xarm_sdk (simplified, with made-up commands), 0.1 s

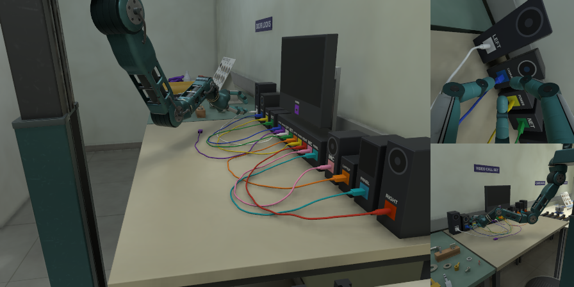R 565 408 936, 92 12 -36, 29 -83 48, 28, tips 0 -22 152, 19 11 153, -20 11 153. Base. Camera 84 -891 1210, 25 92 -30, 96 -27 -3
arm.set_servo_cartesian([564.7, 408.1, 936.4, 127.2, -53.2, 66.1])
arm.set_gripper_position(163)
arm.move_thumb(0.0, -22.4, 152.5)
arm.move_index(19.4, 11.2, 152.5)
arm.move_middle(-19.5, 11.3, 152.9)
base.move(0.0, 0.0, 0.0)

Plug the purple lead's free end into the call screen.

arm.set_servo_cartesian([561.0, 409.1, 939.2, 129.0, -53.5, 66.0])
arm.set_gripper_position(164)
arm.move_index(19.3, 11.1, 152.5)
arm.move_middle(-19.2, 11.6, 153.0)
